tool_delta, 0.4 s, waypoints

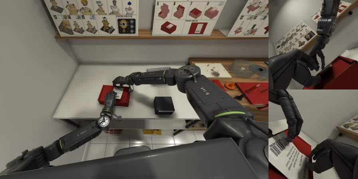R -134 574 442, -39 92 10, -88 -40 25, 15, tips 14 26 104, 18 54 105, 3 54 105, -11 55 103, -23 57 92. L -132 559 348, 7 64 77, -6 77 -64, 23, tips 13 -19 104, 18 -54 105, 3 -54 105, -11 -55 102, -23 -57 92. Base. Head -8 54. Camera 1443, 0 81 59, 100 0 0

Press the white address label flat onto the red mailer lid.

R501498506500500500517t496483501i500500500m500500500r500500500l500499500 L494529468500500500496t500496501i500500500m500500500r500500500l500499500 B500500500 E501500
